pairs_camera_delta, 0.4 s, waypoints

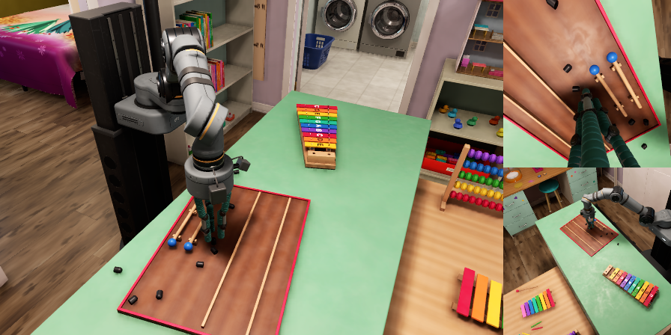R -91 153 852, -1 82 57, -99 -10 13, 21. Base. Camera 665, 2 -81 -58

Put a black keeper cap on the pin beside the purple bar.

position x=-1 y=+14 z=+10 rotation rx=+0.0 ry=-0.1 rz=+0.0 | base forward=+0 left=+0 turn_left=+0.0
